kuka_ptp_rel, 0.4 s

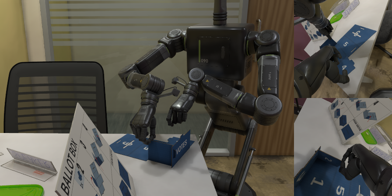R joints 65 21 -69 85 34 -68 60, 596 -29 64, -1 15 -99, 100 6 0, 0, tips 18 38 105, 20 51 105, 6 45 63, -10 43 56, -22 42 51. L joints 51 15 -77 121 9 -101 76, 379 -37 62, 5 -4 -100, -99 12 -6, 27, tips 16 -18 106, 16 -76 108, 6 -44 74, -10 -40 66, -22 -39 60. Torso joints 222. Base. Camera 1323 461 483, -79 -54 -27, -56 83 0

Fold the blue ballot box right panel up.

R: PTP_REL {A1 0.03, A2 0.05, A3 0.03, A4 0.10, A5 0.03, A6 -0.05, A7 0.00}
L: PTP_REL {A1 -2.55, A2 0.69, A3 -2.41, A4 -3.30, A5 -3.34, A6 4.38, A7 1.19}
